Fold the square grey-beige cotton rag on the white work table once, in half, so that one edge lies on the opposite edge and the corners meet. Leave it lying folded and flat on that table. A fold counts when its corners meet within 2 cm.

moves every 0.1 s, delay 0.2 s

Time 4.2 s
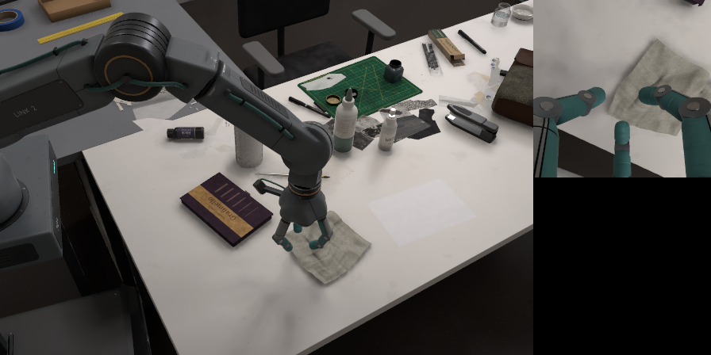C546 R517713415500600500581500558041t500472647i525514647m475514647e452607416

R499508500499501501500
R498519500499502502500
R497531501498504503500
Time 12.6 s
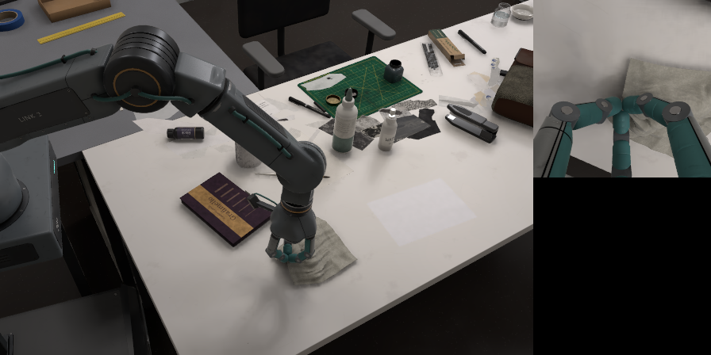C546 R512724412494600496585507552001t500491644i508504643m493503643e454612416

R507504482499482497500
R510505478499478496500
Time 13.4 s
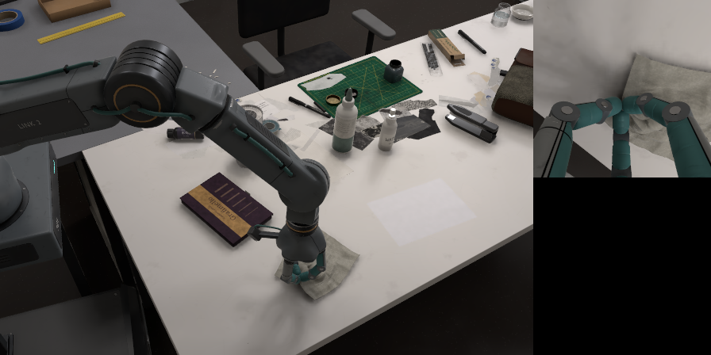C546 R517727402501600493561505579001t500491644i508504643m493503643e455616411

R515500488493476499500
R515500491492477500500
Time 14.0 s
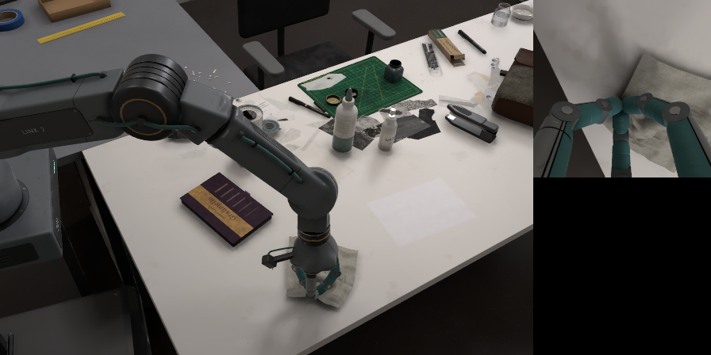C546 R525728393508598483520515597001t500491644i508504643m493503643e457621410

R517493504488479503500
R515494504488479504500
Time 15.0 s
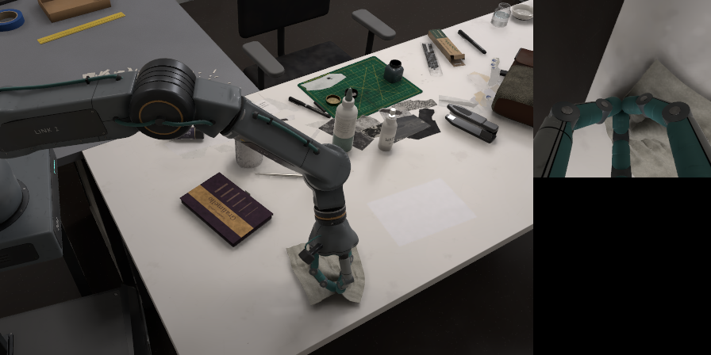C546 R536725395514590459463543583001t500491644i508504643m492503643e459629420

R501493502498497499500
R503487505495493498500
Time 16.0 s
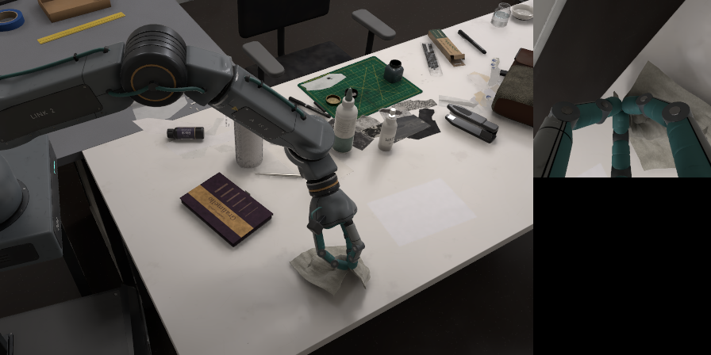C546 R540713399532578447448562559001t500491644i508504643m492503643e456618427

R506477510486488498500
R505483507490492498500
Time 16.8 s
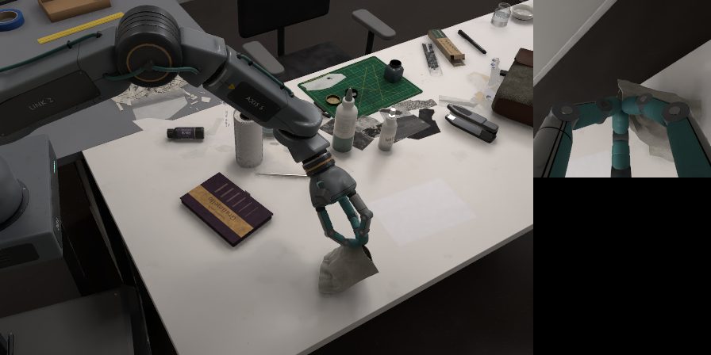C546 R544701404547563438441575531001t500491644i508504643m492502643e453613433

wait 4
R497497495497495504500
R495494490494489508500
R492491483492485511500m511496494
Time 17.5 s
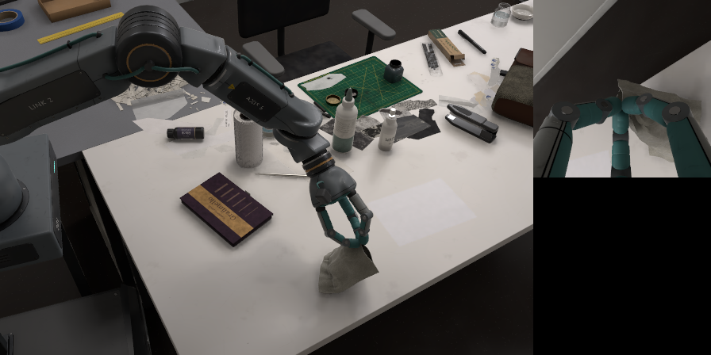C546 R544701404547563438441575531001t500491644i508504643m492502643e453613433

R490489478491483511500
R489488475491483511500
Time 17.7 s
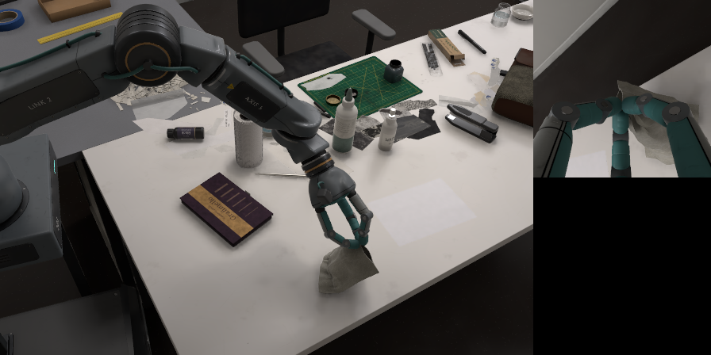C546 R544700403548563439437573526001t500491644i508504643m492502643e453612432

R489487474490483511500t500507497
R489487474490483511500
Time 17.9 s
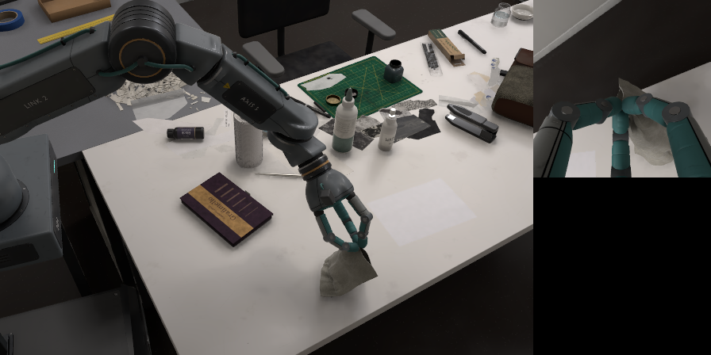C546 R543699401549563440432571518001t500491644i508504643m492502643e452609430

R489487474490483511500
R489488474490483511500i490495495
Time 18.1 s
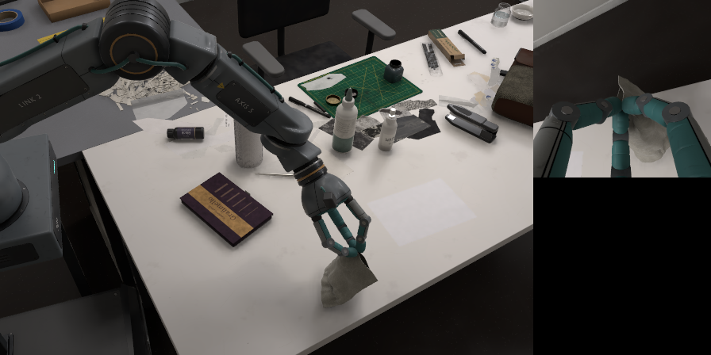C546 R541697395551563442425566504001t500491643i508504643m492502643e450605427

R489488475490483511500t500507496
R491490479489483511500i490494494
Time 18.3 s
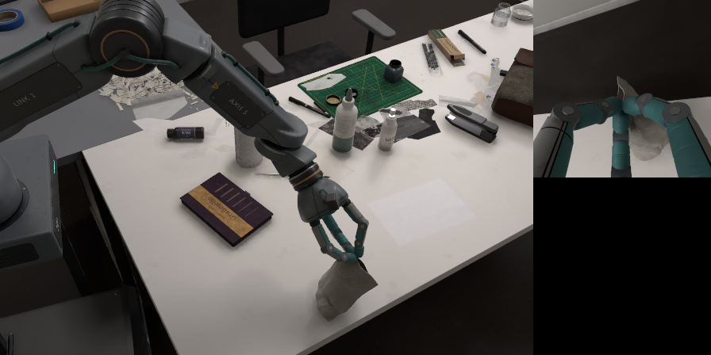C546 R539695391553563443421561493001t500492644i508504643m492503643e448601423

R493492486490484510500m512495493
R496495492493488507500
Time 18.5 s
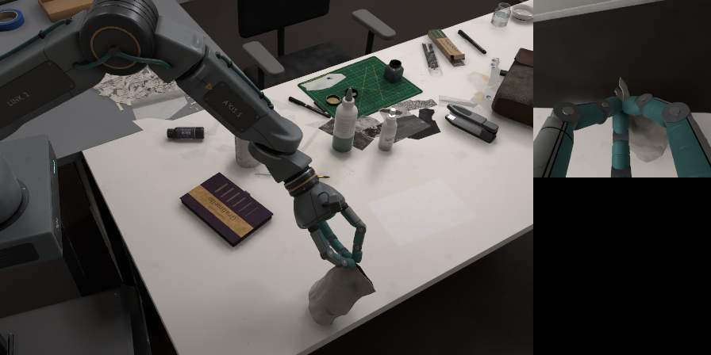C546 R538693387555563445418554481001t500492644i507504643m492503643e447598420

hold
hold
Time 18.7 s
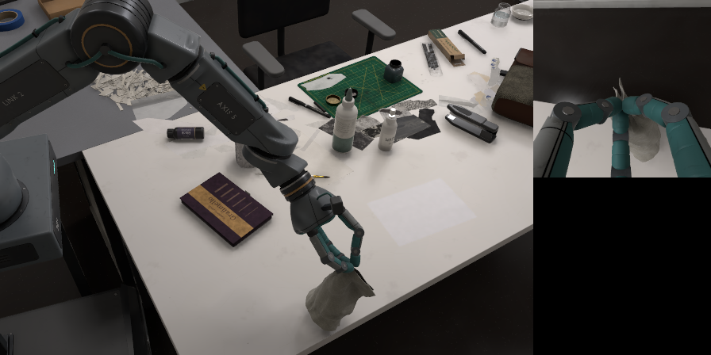C546 R537692384556563446418549472001t500492644i507504643m492503643e445596418

hold
hold
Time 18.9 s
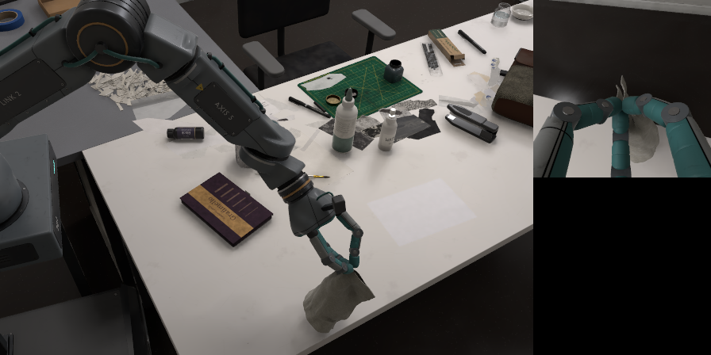C546 R536691383557563448418544464001t500492644i507504643m492502643e445595417

hold
hold
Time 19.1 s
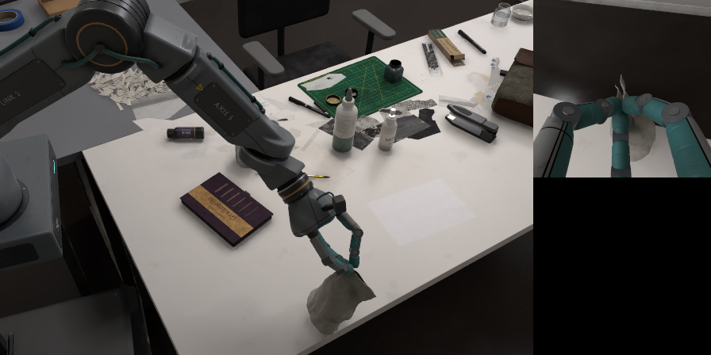C546 R536691383557563448418544463001t500492644i507504643m492502643e445595417

hold
hold
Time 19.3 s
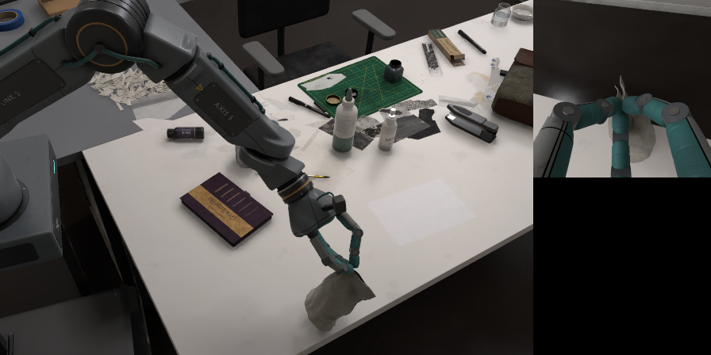C546 R536691383557563448418544463001t500492644i507504643m492502643e445595417

hold
hold
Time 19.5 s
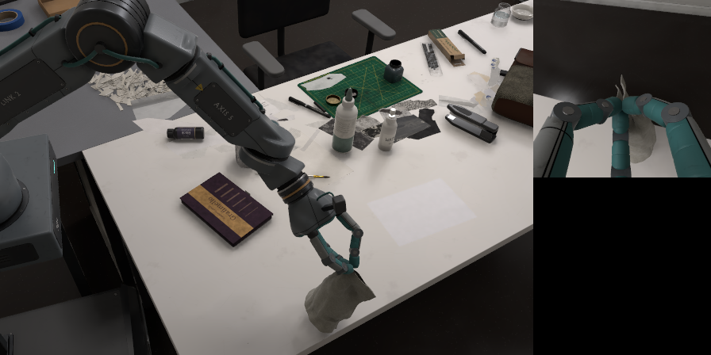C546 R536691383557563448418544464001t500492644i507504643m492502643e445595417

hold
hold
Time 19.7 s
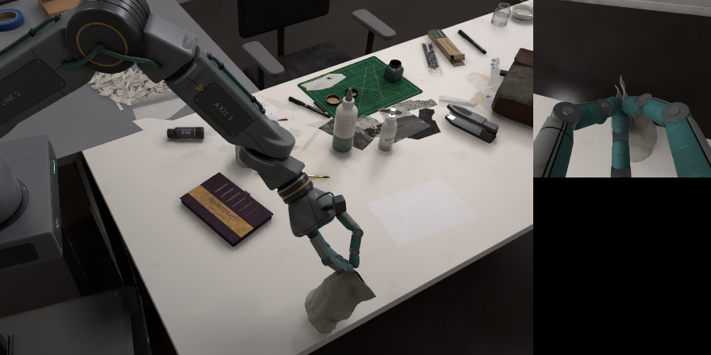C546 R536691383557563448418544464001t500492644i507504643m492502643e445595417

hold
hold
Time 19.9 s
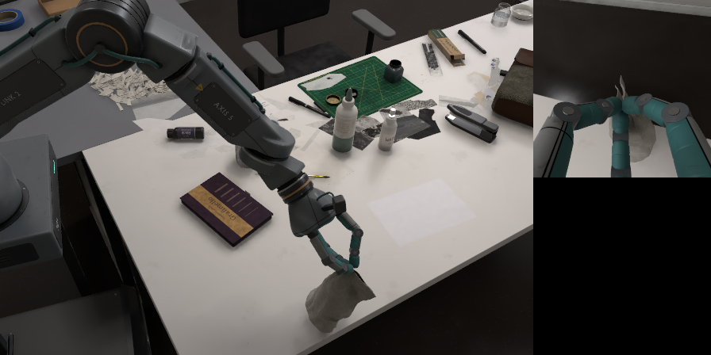C546 R536691383557563448418544464001t500492644i507504643m492502643e445595417

hold
hold
hold
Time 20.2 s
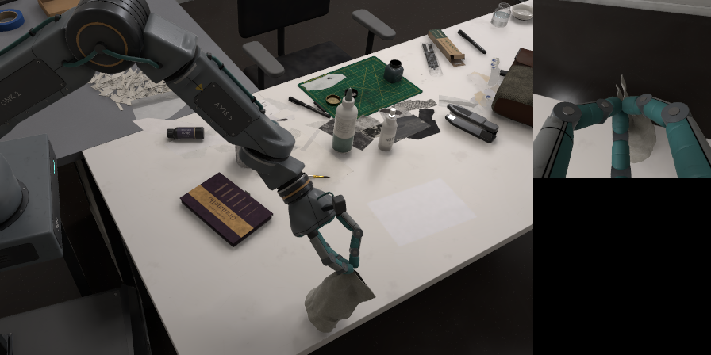C546 R536691383557563448418544464001t500492644i507504643m492502643e445595417

hold
R502499496498498501500
R504500492495495502500
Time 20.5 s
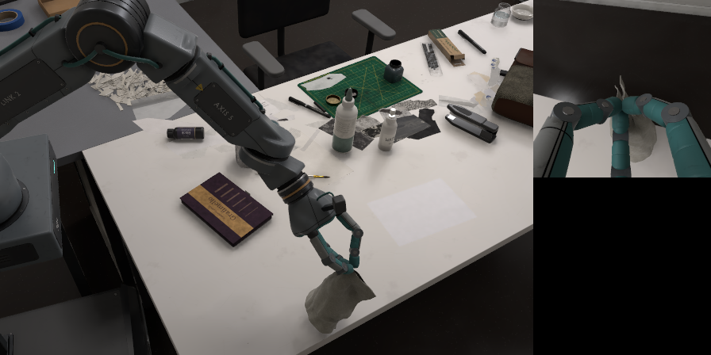C546 R536691383557563448418544464001t500492644i507504643m492502643e445595417

R509501483492491504500
R513503475489487507500
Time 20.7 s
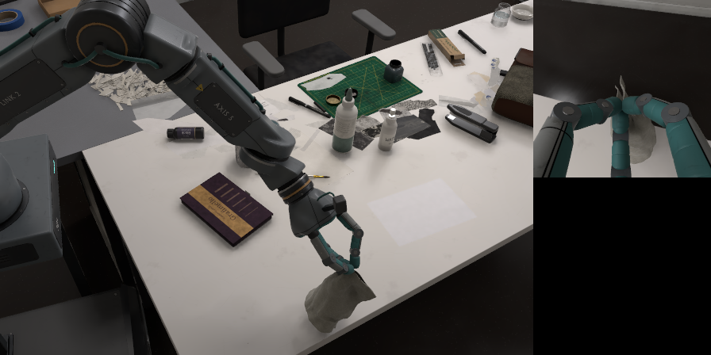C546 R537691382557563448418543462001t500492644i507504643m492502643e445596417

R517506466488485509500
R519509460487484510500
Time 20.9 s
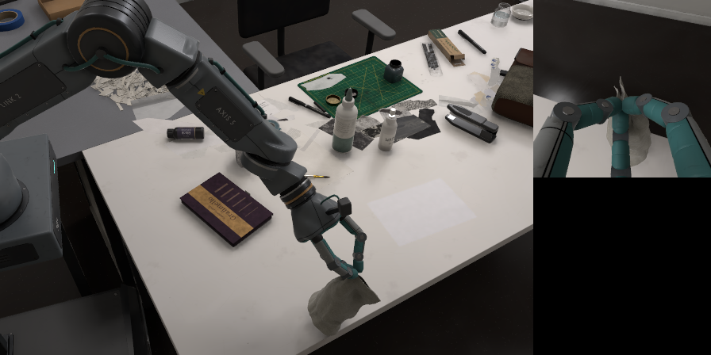C546 R538691380559562448419539456001t500492644i507504643m492502643e445597416

R516514459487485510500
R510518461489489509500
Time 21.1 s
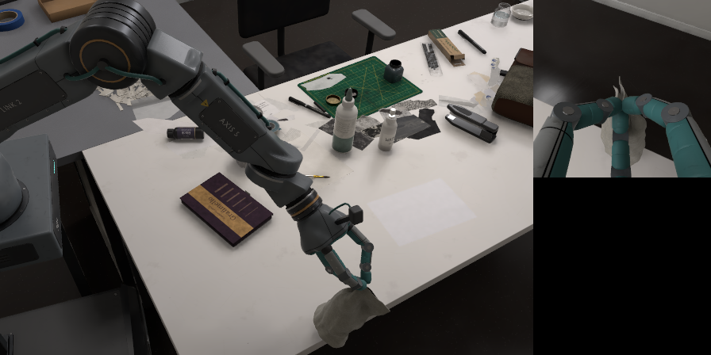C546 R541693374560561449422531446001t500492644i507504643m492502643e447599412

R500525468495498504500
R491531476502507498500
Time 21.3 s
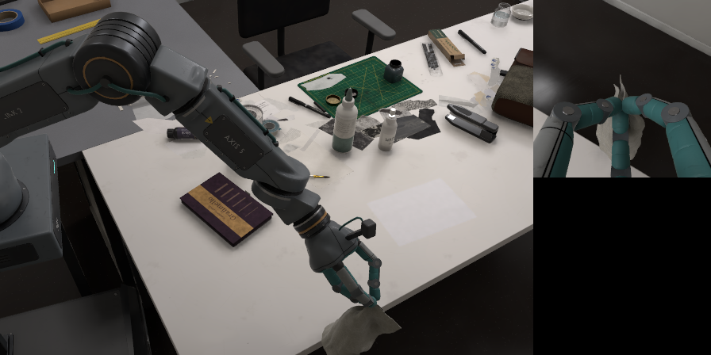C546 R544695367560561449425522437001t500492644i507504643m492502643e448603408

R482537486507513493500
R476541494510516491500
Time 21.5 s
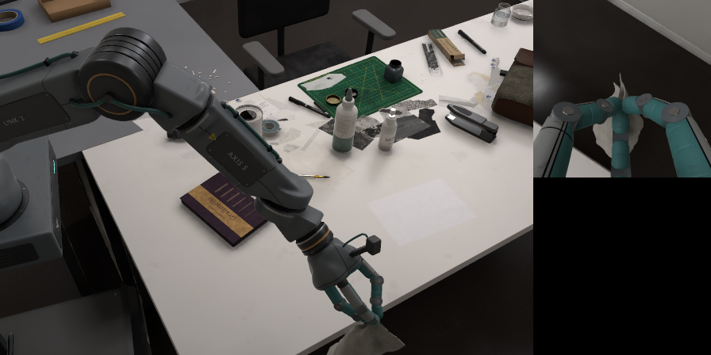C546 R544700361559561448425518436001t500492644i507504643m492502643e450606404

R473541502511517490500
R474539510511518491500
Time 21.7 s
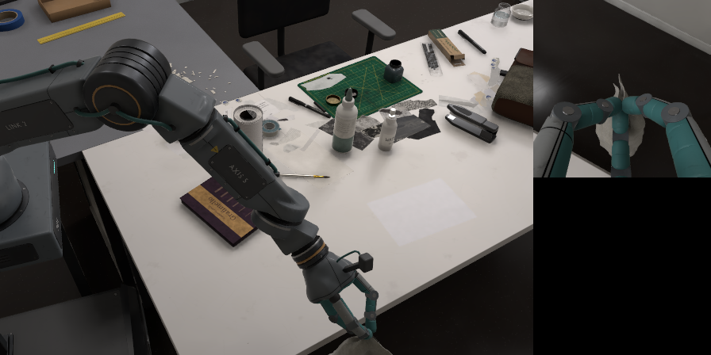C546 R541706359558561446421524443001t500492644i507504643m492502643e451610403

R478533520511518491500
R484526527511517491500
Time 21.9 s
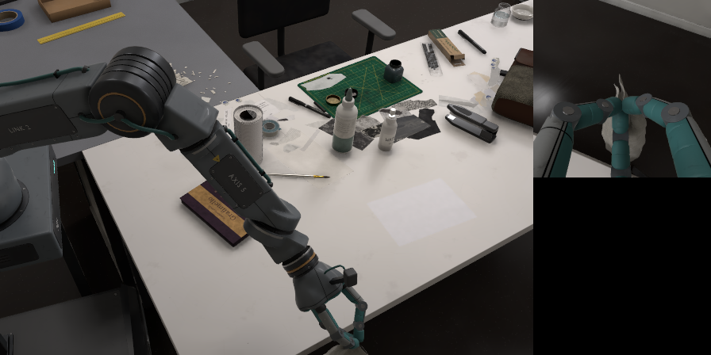C546 R537714359556562444418532453001t500492644i507504643m492502643e453613403

R492517528510514492500
R498509526509511493500
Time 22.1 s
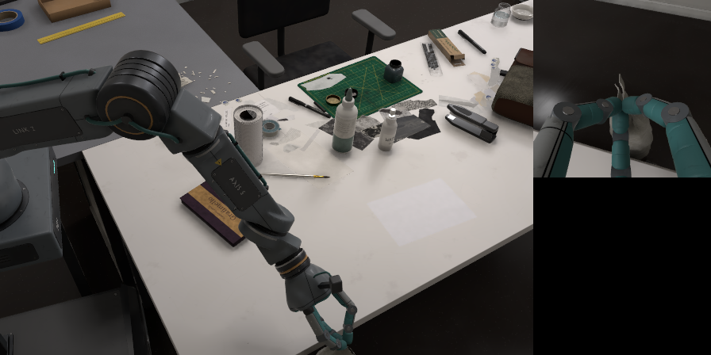C546 R534718361554562443416538462001t500492644i507504643m492502643e454616404

R502503524509509493500
R504501525508507494500
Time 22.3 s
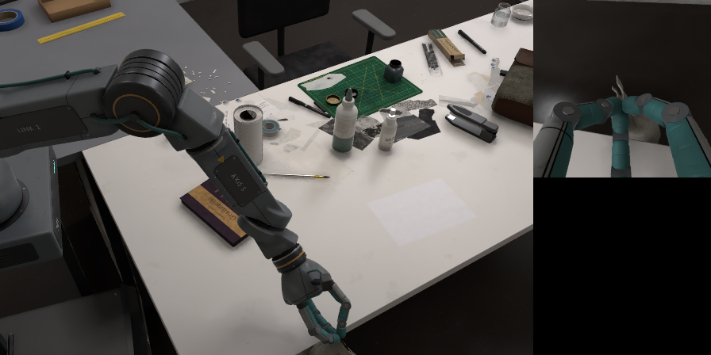C546 R532722366552563442415544472001t500492644i507504643m492502643e455617408

R506498533503499498500
R508496541498491502500
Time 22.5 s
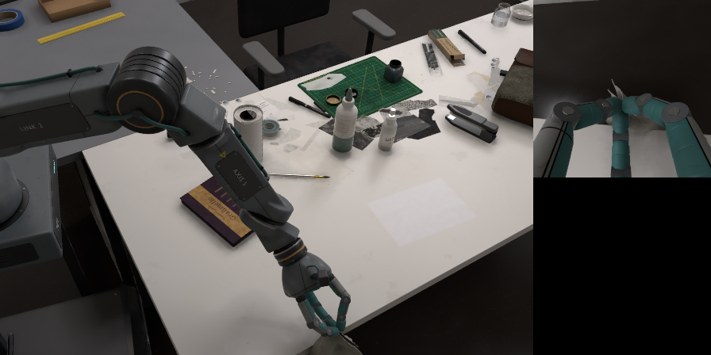C546 R532723371551564443416550481001t500492644i508504643m492502643e456618410

R505494547493485504500
R500494547491482505500
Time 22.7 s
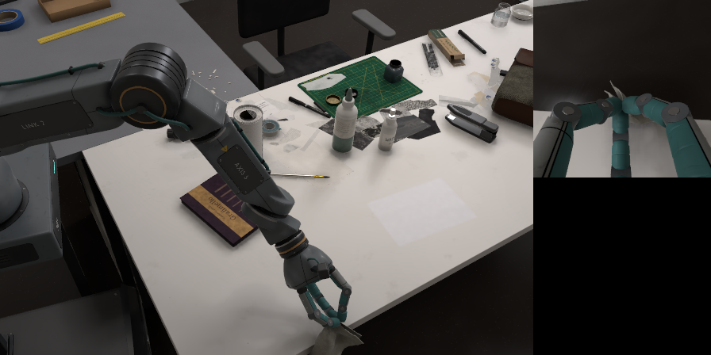C546 R534723377552565444416551481000t500492644i508504643m492502643e456618413

R489496544490481506500
R477499539490482507500
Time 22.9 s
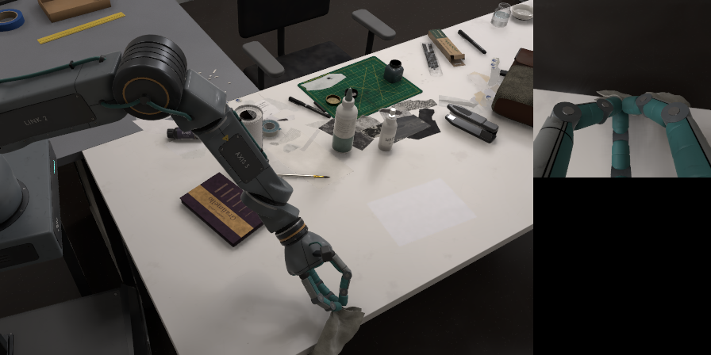C546 R535722385555564446417548471001t500492644i507504643m492502643e456617418

R463503534489483508500
R453507529488484508500
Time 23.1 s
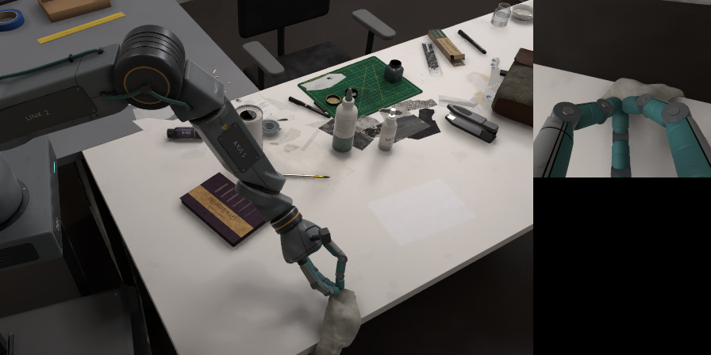C546 R534722391558563448419544462001t500492644i507504643m492502643e455616422

R446509524490490507500
R443511520493496505500
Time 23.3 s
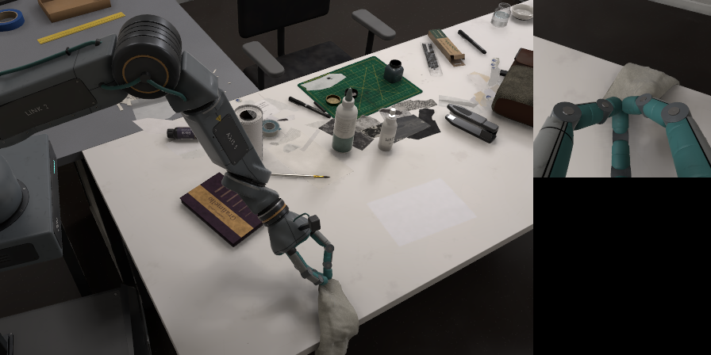C546 R527722399561562451422536449001t500492644i507504643m492502643e454613426

R446511515497502502500
R451510512499506500500
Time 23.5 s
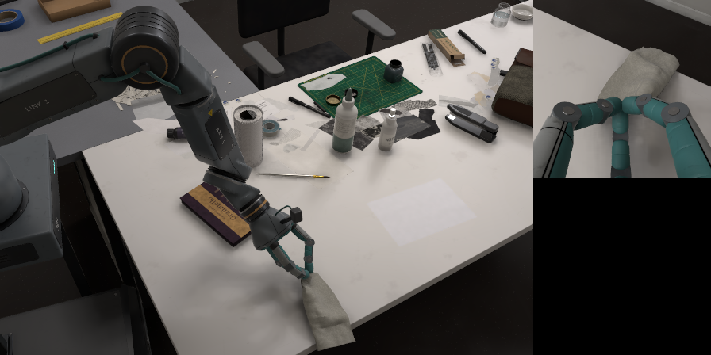C546 R517724403562562451424530442001t500492644i507504643m492502643e453612429

R458509509500507500500
R466507507500507500500
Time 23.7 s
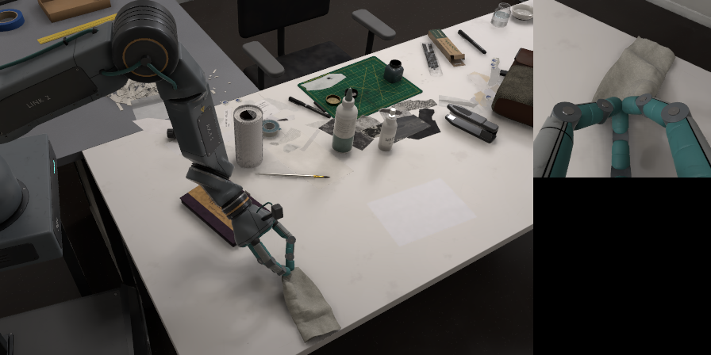C546 R508726405560561449423528443001t500492644i507504643m492502643e452611433

R475505504500505500500
R484503503
